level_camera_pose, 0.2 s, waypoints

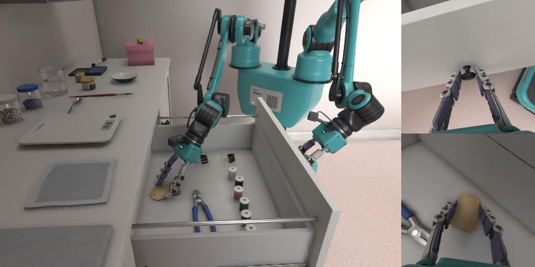R -115 537 657, -52 78 -34, -55 0 83, 55. L 268 467 659, -69 73 -3, -4 0 100, 33. Camera 561, 0 47 88, 100 1 0
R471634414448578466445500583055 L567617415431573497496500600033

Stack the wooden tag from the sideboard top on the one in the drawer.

R471635414448579466445500583045 L567617414432573497496500600001
